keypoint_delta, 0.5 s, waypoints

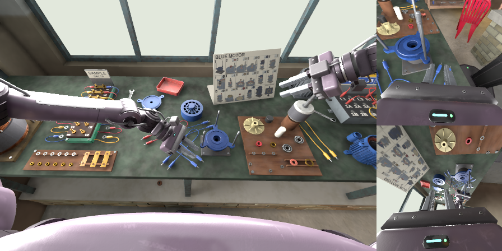R 300 332 372, -60 74 30, -13 28 -95, 24. L 22 542 260, 78 56 -30, -36 0 -93, 23. Base. Head 2 55. Camera 587, 0 82 58, 100 0 0

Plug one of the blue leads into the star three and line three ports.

R500500500 L518530504486502484494502481 B500500500 E500500
